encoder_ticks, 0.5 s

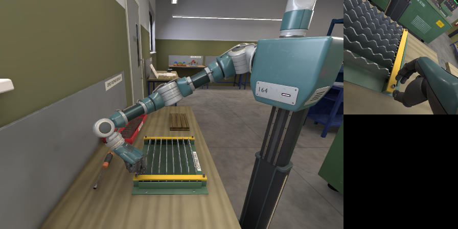R joints 56 31 -61 46 90 -101 -132, 534 -237 82, 1 -1 -100, -78 62 -1, 21, tips 15 29 124, 23 65 125, 6 65 125, -10 41 66, -21 39 60. Torso joints 878. Base. Camera 676 290 553, -48 -79 -38, -86 51 2
2682,2402,1352,2572,3068,900,551,21,15,29,124,23,65,125,6,65,125,-10,41,66,-21,39,60,878,0,0,2048

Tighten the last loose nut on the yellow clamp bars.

2664,2392,1358,2543,3067,930,553,22,15,28,125,23,65,125,7,65,125,-10,40,65,-21,39,60,878,0,0,2048
